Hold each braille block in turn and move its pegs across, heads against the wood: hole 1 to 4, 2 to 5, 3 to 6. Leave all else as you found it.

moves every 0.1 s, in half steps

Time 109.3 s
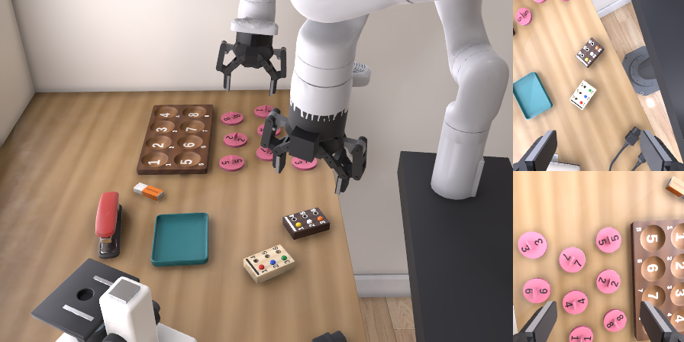C535 R495648533490599491401490506086e565529511 L518626424498598521590511458085e574521356

R500500500500500500460
R504502488493498498460 L502508506502496499500
R509504467483492495460 L504520516506488498500
R516508450476488494460 L507534525509482497500
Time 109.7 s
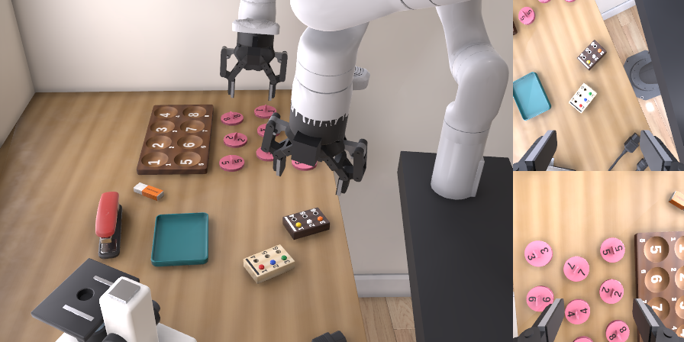C535 R496648528493598482400493503066e564530512 L518629426497597524593512464085e573522356

R520508438472486493460 L509542531512476498500
R521508435468486492460 L511546532514474497500
R523510432465484491469 L510546535516474496500
R521510433465484491500 L508546535516472496500
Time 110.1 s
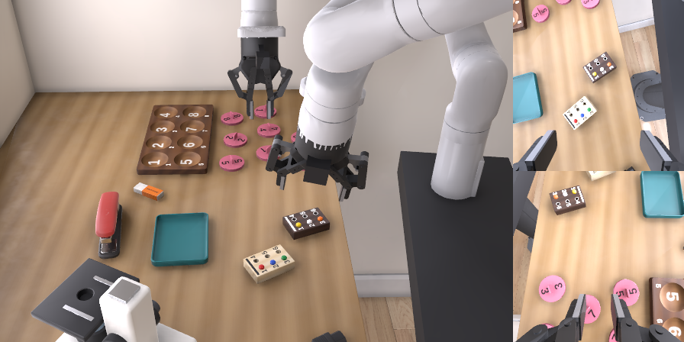C535 R501650513502591460400498492021e560532517 L520639434494594533598511484085e571522358

R523508432467484491500 L510546535514472497500
R523508434467484491500e457526522 L512546534514474497500
R521510435465486491500e452530521 L512546534516474496500
R521514433465486491500 L510548533516472496500
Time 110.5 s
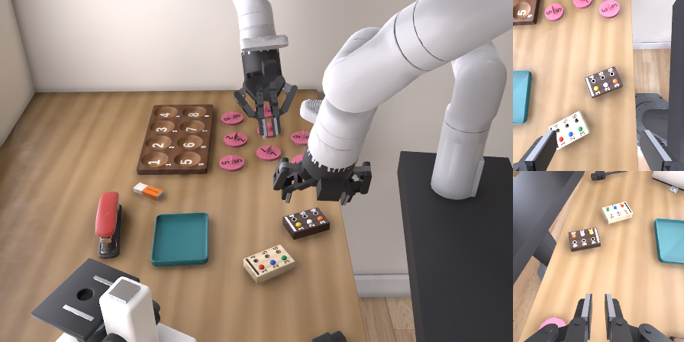C535 R506652498513578439402501481014e551537522 L522649441490591541599508506085e567523363

R521516435467484491500 L510548533516472496500
R522520437467484491500 L510546533516474496500
R520524442467486491500 L508548527514474497500
R518530449468486492500 L506548523513474495500
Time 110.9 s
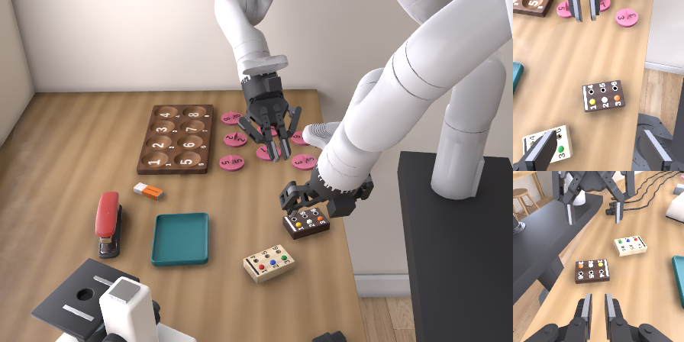C535 R510657485526560424405502469014e539547528 L524660448484587547596504526085e560526369

R516536456470486494500 L506546521511476496500
R514540461474490492500 L504544518510480499500
R513544464485494495500 L506542517508490499500
R510540469e473530490 L503538514
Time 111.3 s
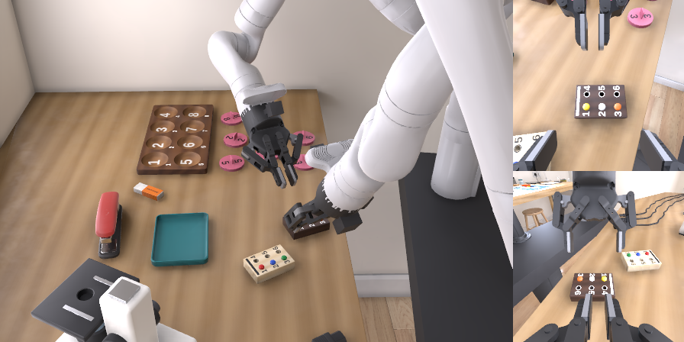C535 R513666476533547418407500462014e527561532 L525670452480584550593500538085e544532374

R508522480e487512488 L501522510
R501508497 L503506503
hold
L500500500
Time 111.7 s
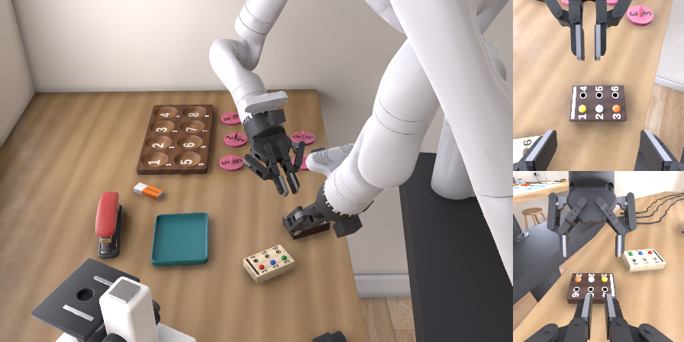C535 R514668475533547418407500462014e525562531 L526671453480584551593500537085e540535375

L498502501
L496512506
L496520512
L495526517
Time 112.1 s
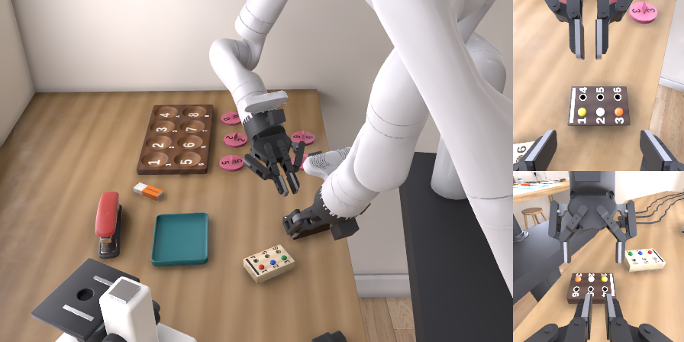C535 R514668475533547418407500463014e525562531 L525675454480584550593500537085e537537378

L493524517
L494522513
L497516510
L500510506
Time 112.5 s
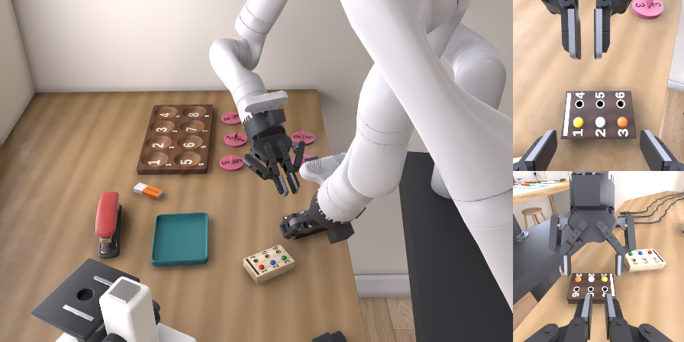C535 R514668475533547418407500463014e525562531 L524679457480584551593500537085e532541382

L499502503
hold
L500498500500498500460
L500500500500498500460
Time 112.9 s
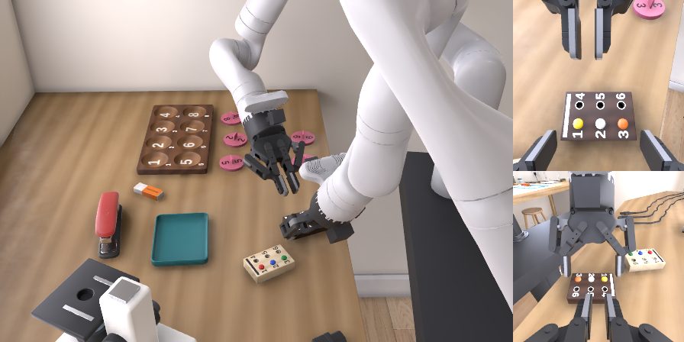C535 R514668475533547418407500463014e525562531 L524679457480584550593500538085e532541382

L500500500500500500460
hold
L499500498500500500460
L500500500500500500490
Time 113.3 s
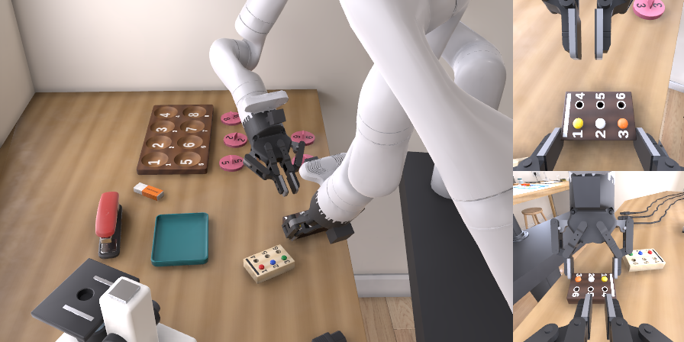C535 R514668475533547418407500463014e525562531 L524679457480584550593500538074e532541382

L500502500500500500490
L500506500500500500490
L499510498
hold
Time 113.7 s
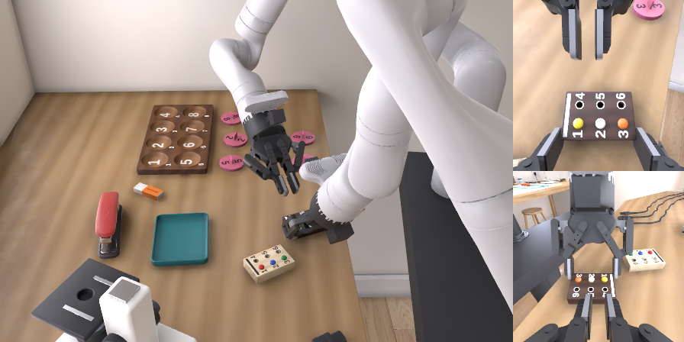C535 R514668475533547418407500463014e525562531 L524679457479584551593500538074e532542382

hold
L501510497
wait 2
R505504483
R507508466
R510508452
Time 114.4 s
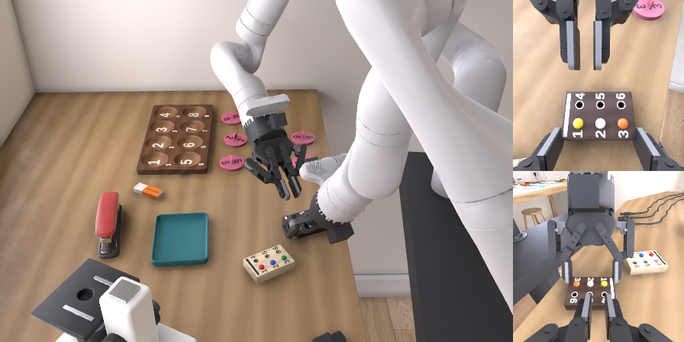C535 R515669471533547418407500462014e525562529 L524679457479584551593500538074e531542382

R512510449
R512510449
R510510456e495502474
R506512476e494506483
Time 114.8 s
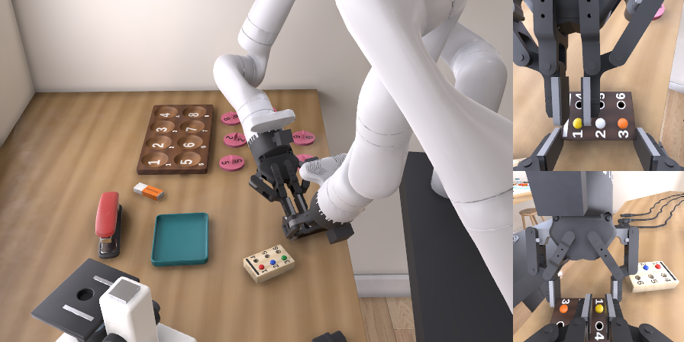C535 R517671460533547418407500462014e524562524 L524679457479584551593500538074e531542382

R502514493
R498512501
R500510500
L501510497
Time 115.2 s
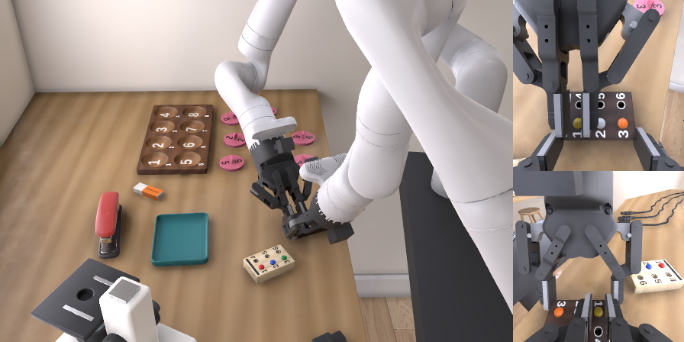C535 R517674459533547418407500462014e523564523 L524679457479583551593500538074e531542382

hold
R500502500500500500486
hold
hold
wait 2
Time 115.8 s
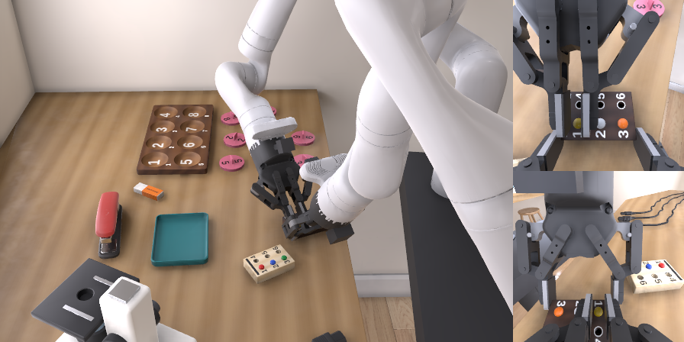C535 R517673459533547418407500462010e523564524 L524679457479583551593500538074e531542382

hold
hold
hold
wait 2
R499496503
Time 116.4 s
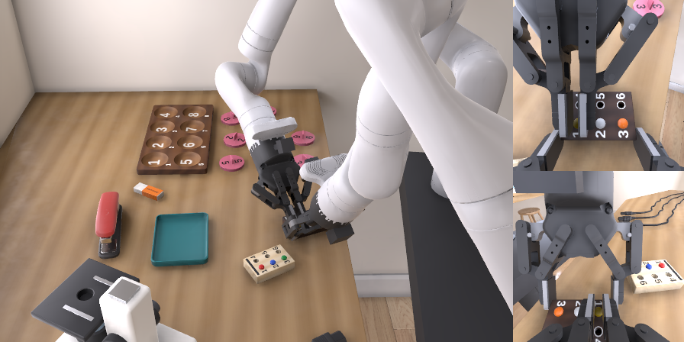C535 R517674459533547418407500462009e523564524 L524679457479583551593500538074e531542382

R499490503
R498480501
R500476500
R499480503
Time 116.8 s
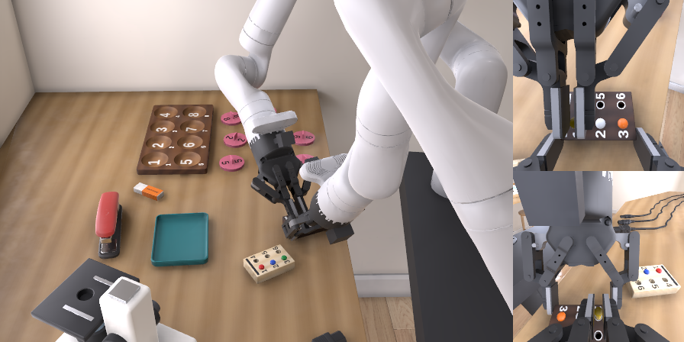C535 R517670459533547418407500462009e525562523 L524679457479583551593500538074e531542382

R498486505
R494492513
R492498518
R492504520
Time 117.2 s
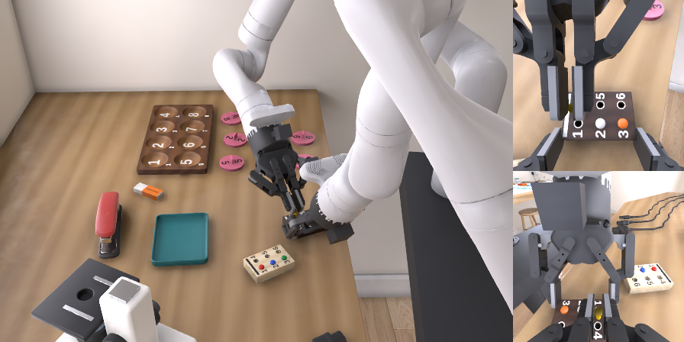C535 R516668463533547418407500463009e526560525 L524679457479583551593500538074e531542382

R497506514
R498504507
hold
hold
R499502498
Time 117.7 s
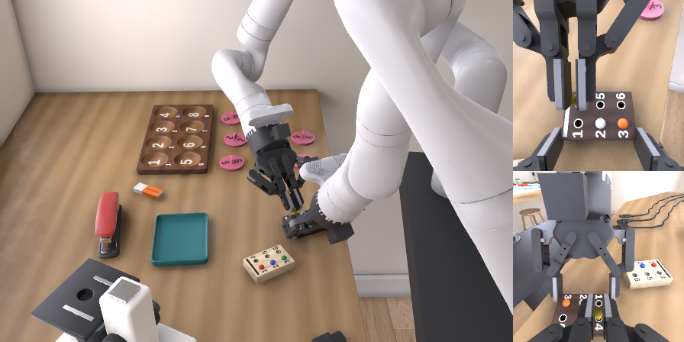C535 R516669464533547418407500462009e525562526 L524679457479583551593500538074e531542382

R499504498
R499506498
R500508500
R500512500
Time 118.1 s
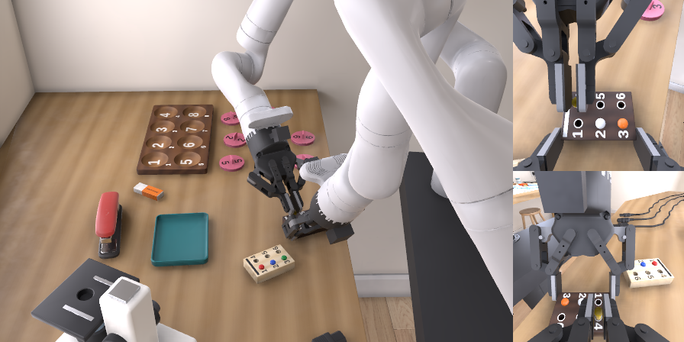C535 R515670464533547418407500462009e524562526 L524679457479583551593500538074e531542382

R500516500
R500516500
R500514500
R500512500
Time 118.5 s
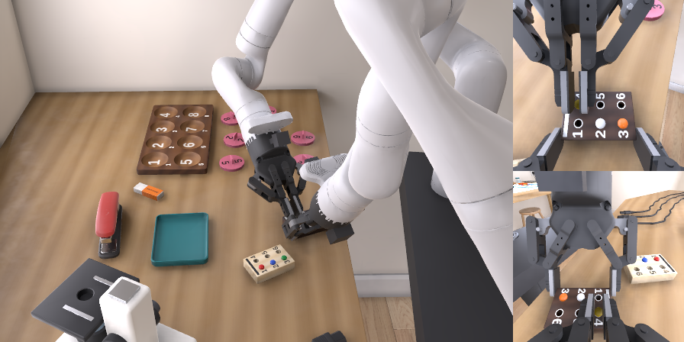C535 R516673464533547418407500462009e523565527 L524679457479583551593500538074e531542382

R500508500500500500510
R500504500500500500506
hold
hold
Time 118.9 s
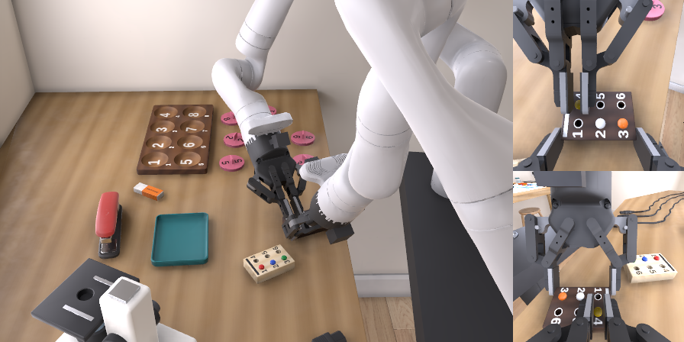C535 R515674464533547418407500462015e522565527 L524679457479583551593500538074e531542382

R500504500
hold
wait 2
R500494500e503492490
R502486499
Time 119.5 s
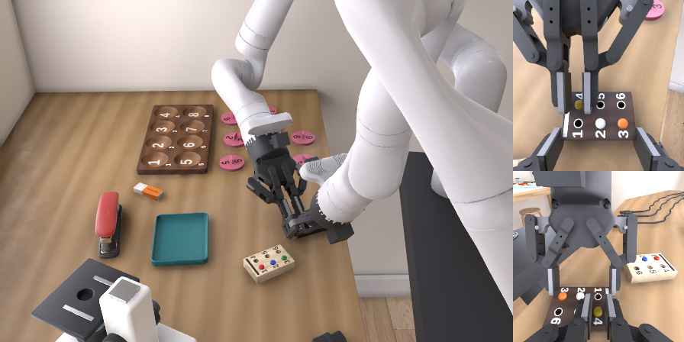C535 R515673464533547418407500462015e522565526 L524679457479583551593500538074e531542382

R513484495
R527490492
R531496491
R527502492
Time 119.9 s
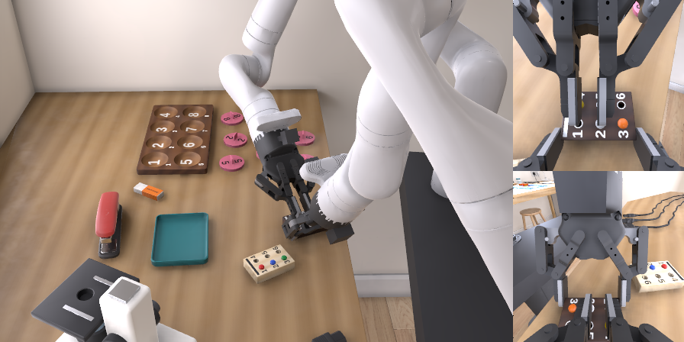C535 R520671462533547418407500462015e525562525 L524679457479583551593500538074e531542382

R517508494
R506510498
R500512500
R500510500
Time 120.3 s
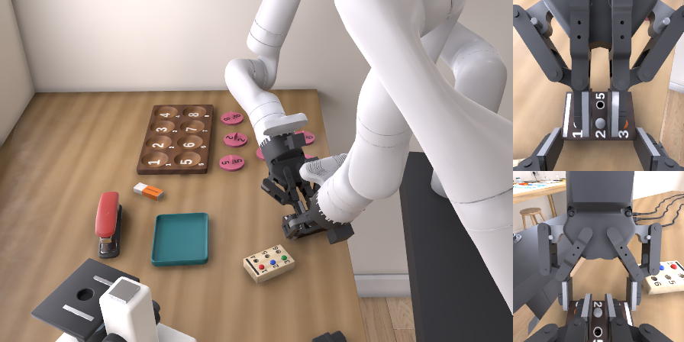C535 R522673461533547418407500462015e524562526 L524679457479583551593500538074e531542382

hold
hold
R500502500500500500493
R500502500500500500493
R501502502500500500493
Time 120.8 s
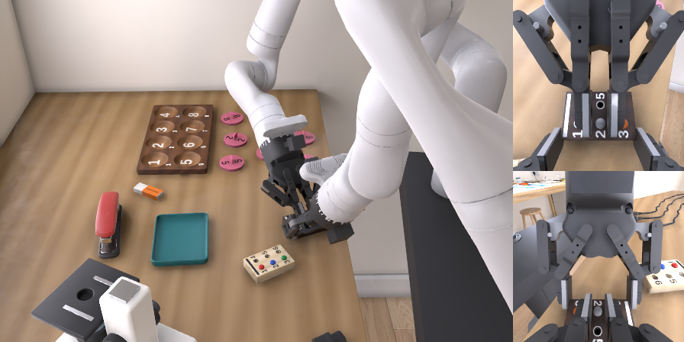C535 R522674461533547418407500462014e524563526 L524679457479583551593500538074e531542382

hold
R498502501500500500495
R498502501502500499495
R498502501502502499495
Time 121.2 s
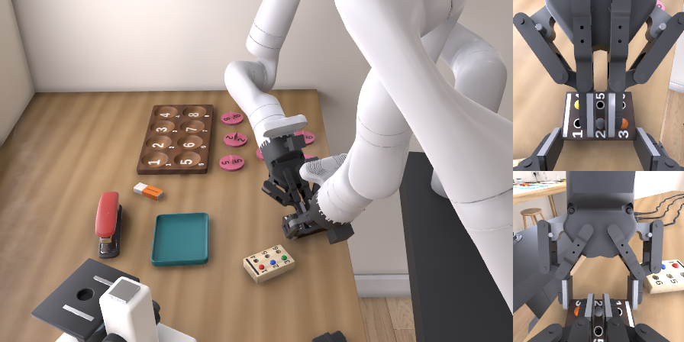C535 R522674461534547418407500462009e524563526 L524679457479583551593500538074e531542382

hold
R498502501501500502500
hold
hold
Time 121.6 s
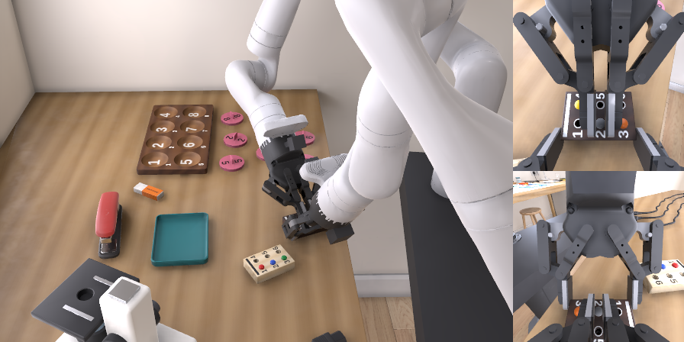C535 R522674461533547418407500462008e524563526 L524679457479583551593500538074e531542382

R498496501500500500500
R498490501
R498482501
R498476501
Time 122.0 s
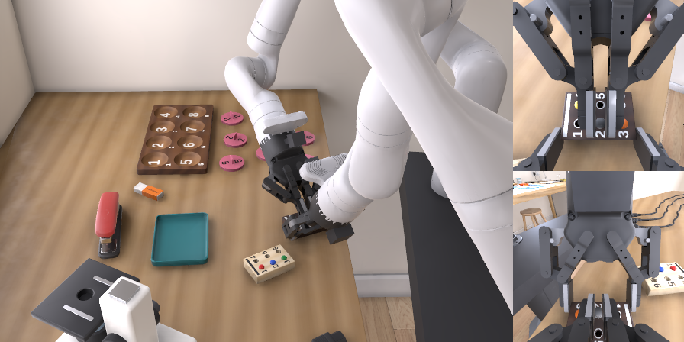C535 R522671461533547418407500462008e525561526 L524679457479583551593500538074e531542382

R499478503
R498486505
R496494512
R492498518e499502503
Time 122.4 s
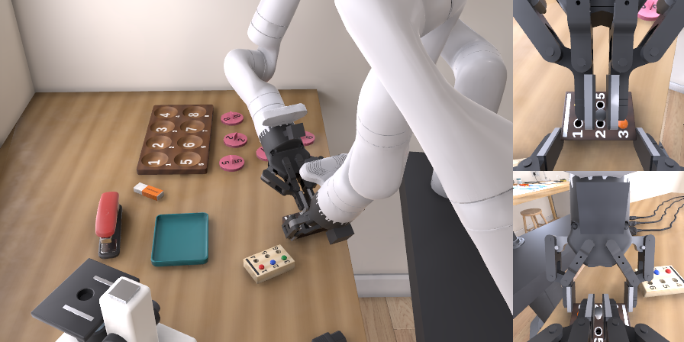C535 R522668463533547418407500463008e527559526 L524679457479583551593500538074e531542382

R492502520
R494506513
R496506508
hold
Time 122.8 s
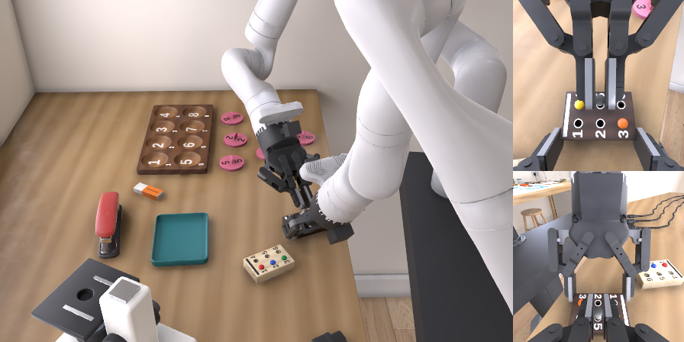C535 R520669466533547418407500462008e526560527 L524679457479583551593500538074e531542382

hold
hold
R500506500
R500510500
R500514500
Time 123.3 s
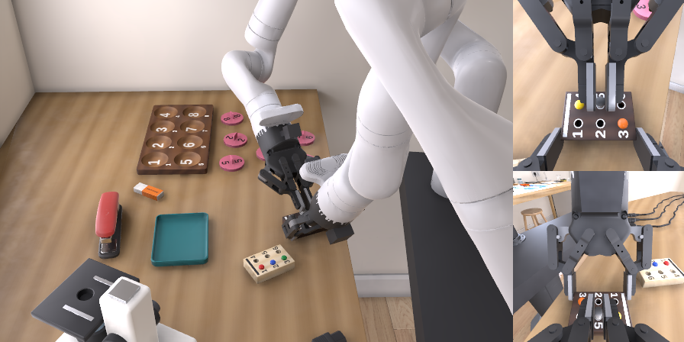C535 R521670466533547418407500462008e526561527 L524679457479583551593500538074e531542382

R500516500
R500518500
R500516500
hold
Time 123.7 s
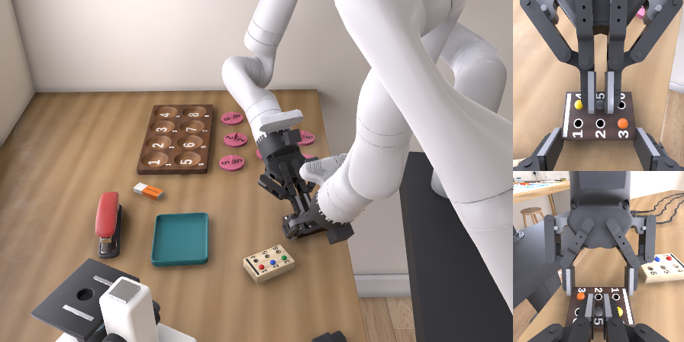C535 R521674466533547418407500462008e524563528 L524679457479583551593500538074e531542382

R500506500500500500510
R500504500500500500506
hold
hold
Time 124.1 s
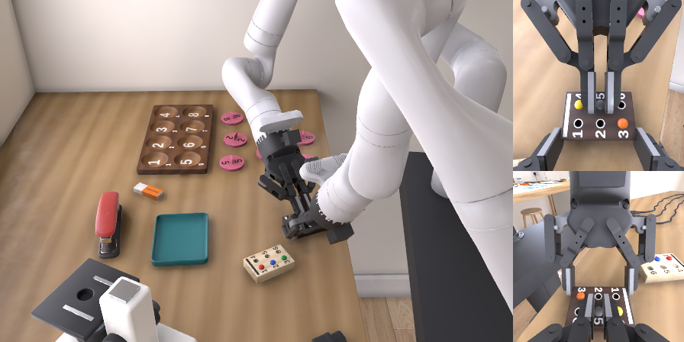C535 R520674466533546418407500462012e524564528 L524679457479583551593500538074e531542382

hold
R503504501502500499500
R501504502502500499495
hold
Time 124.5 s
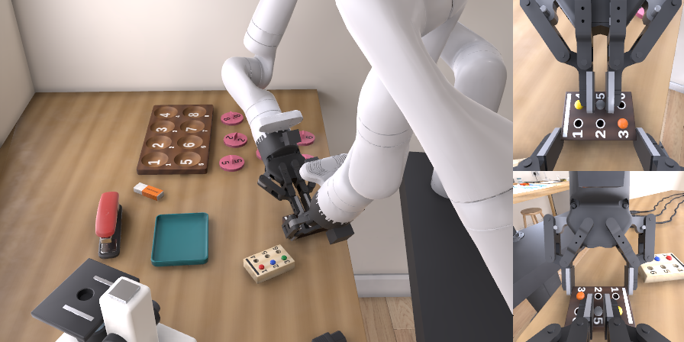C535 R521674466533546418407500462011e524564528 L524679457479583551593500538074e531542382

hold
R500494500
R502486499
R513484495501500502504
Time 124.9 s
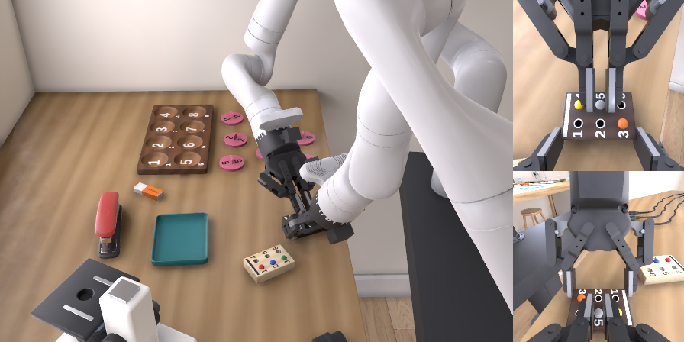C535 R521672466533547418407500462010e525562528 L524679457479583551593500538074e531542382

R527490492
R533496490
R528502490e504494492
R517508494
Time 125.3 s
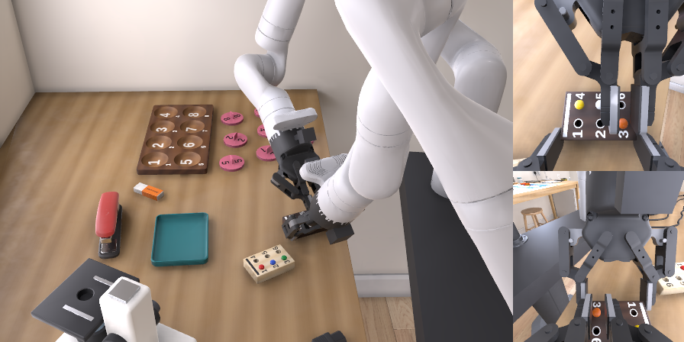C535 R527671464533547418407500462014e527560527 L524679457479583551593500538074e531542382

R504510499
R501512502
R500510500
R500506500
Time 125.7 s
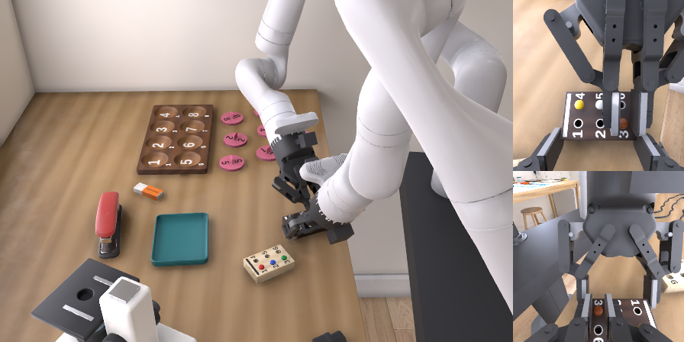C535 R528674464533547418407500462014e525561527 L524679457479583551593500538074e531542382

hold
R500502500500500500486
hold
hold
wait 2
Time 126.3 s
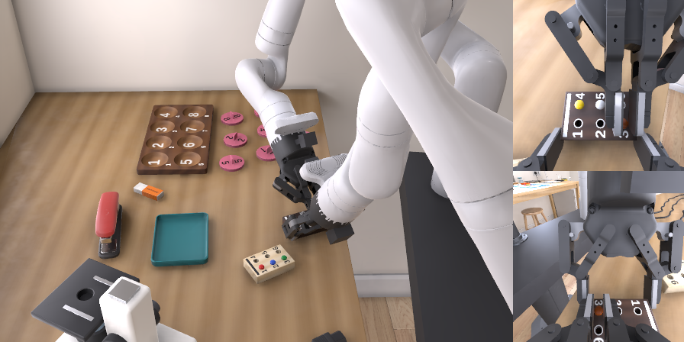C535 R528674464533547418407500462009e525561527 L524679457479583551593500538074e531542382

hold
hold
hold
R498496501
R498490501
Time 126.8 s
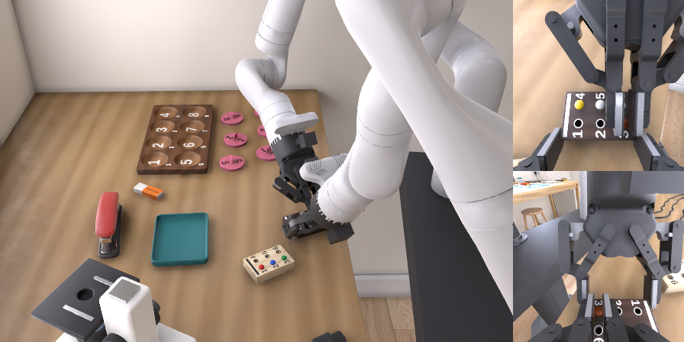C535 R528673464533547418407500462009e525561527 L524679457479583551593500538074e531542382

R500480500
R500476500
R498480501
R497486503
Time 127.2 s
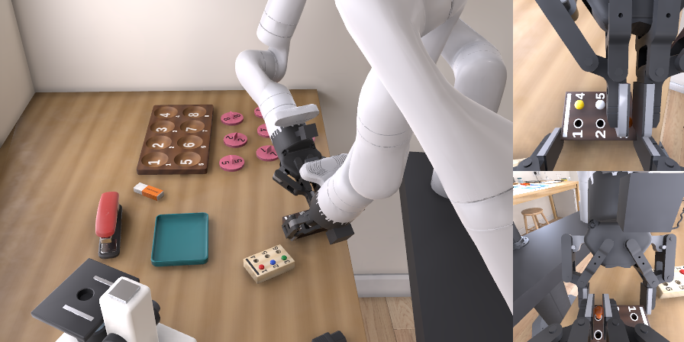C535 R527669464533547418407500462009e528558527 L524679457479583551593500538074e531542382

R496492512
R492498520
R492504520
R495506515
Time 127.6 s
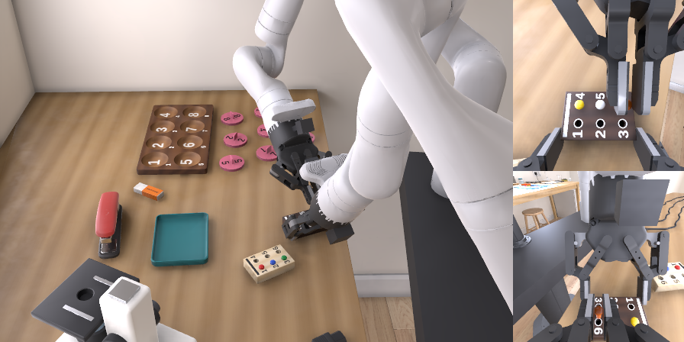C535 R526669468533547418407500462009e529558529 L524679457479583551593500538074e531542382

R496504508
hold
hold
hold
R500506500
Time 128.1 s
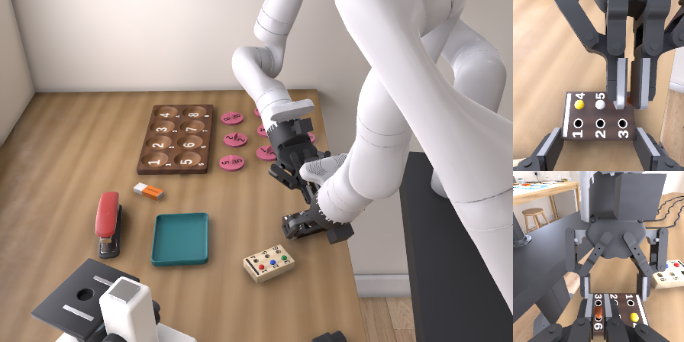C535 R526669468533547418407500462009e528558529 L524679457479583551593500538074e531542382

R500512500
R500514500
R500516500
R500516500
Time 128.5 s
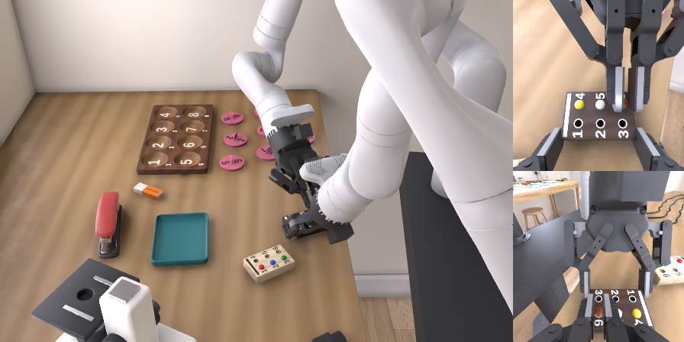C535 R526672468533547418407500462009e526561530 L524679457479583551593500538074e531542382

R500516500e489512493
Re493506492
R500508500502500499510
R499504498502498499506
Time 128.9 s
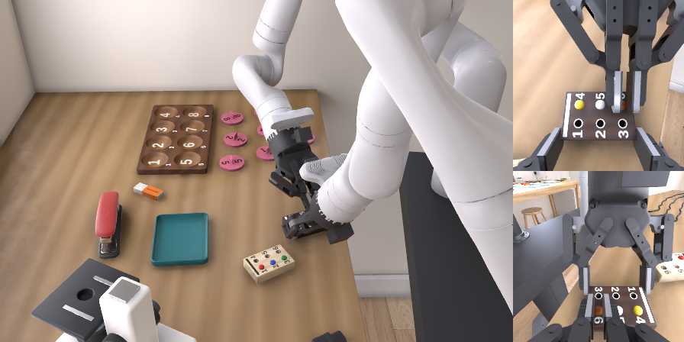C535 R526674468533547418407500463009e525562529 L524679457479583551593500538074e531542382

hold
hold
R500504500
hold
hold
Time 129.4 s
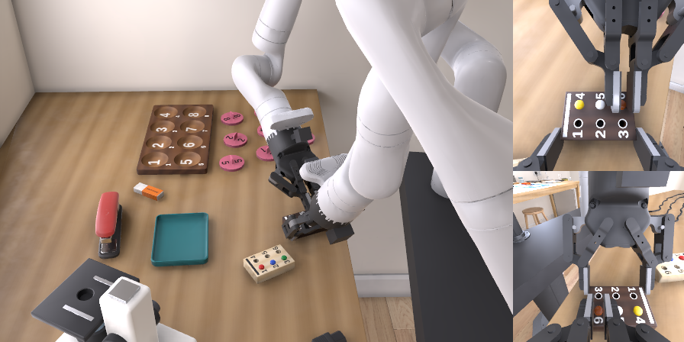C535 R526674468533547418407500462014e525562529 L524679457479583551593500538074e531542382

hold
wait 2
L502504499
L500500500497500499511
hold
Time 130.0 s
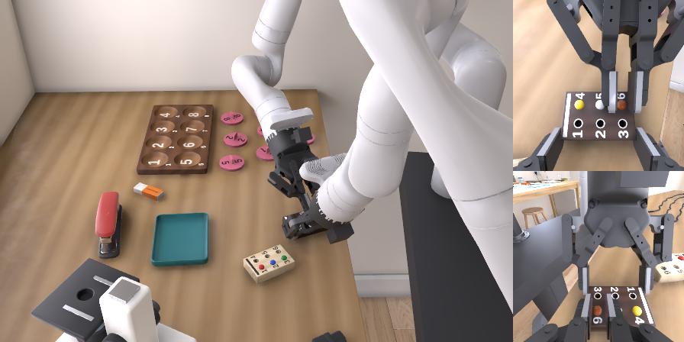C535 R526674468533547418407500462015e525562529 L524679457479584550593500538074e532542382

hold
hold
L500500500
hold
hold
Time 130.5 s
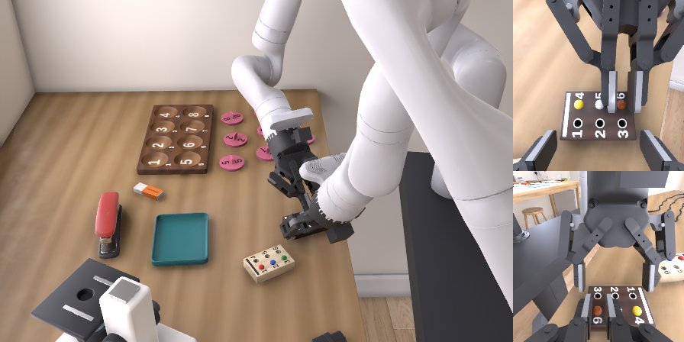C535 R526674468533547418407500462015e525562529 L524679457480584550593500538085e533541383

hold
R500482500 L502482495
R494464496 L502464487
R467462478 L494456466500498500500
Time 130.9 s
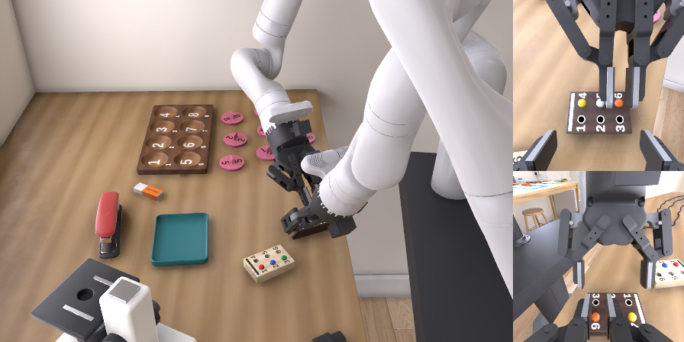C535 R524669467533547418407500462015e527559528 L524674455479584550593500538085e537538380

R438476458500496500500 L478464444497496499500
R420484444500492500500 L464476428497494499500
R417492440500490500500 L454488419497492497500
R415496439500490500500e462546452 L452494413497490497500
